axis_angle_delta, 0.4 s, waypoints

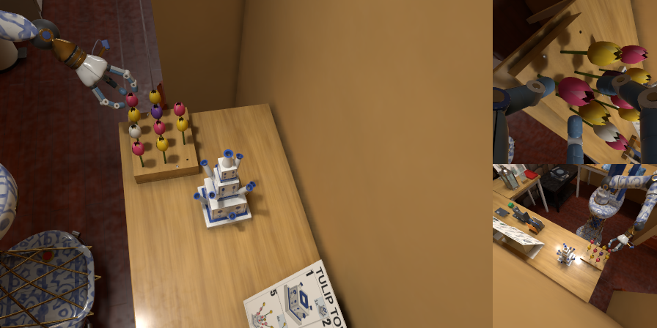R 508 322 932, 63 -22 -74, 27 -83 48, 50, tips 0 -32 146, 29 17 146, -29 17 147. Base. Camera 619 -452 1794, 19 48 -86, 97 -22 9

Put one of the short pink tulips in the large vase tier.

position: 1.2 -0.5 -1.5; rotation: 0.73 0.23 0.64 0.4; gripper: 3.6; thumb: 0.0 0.8 0.0; index: -0.6 -0.4 0.0; middle: 0.6 -0.4 0.0
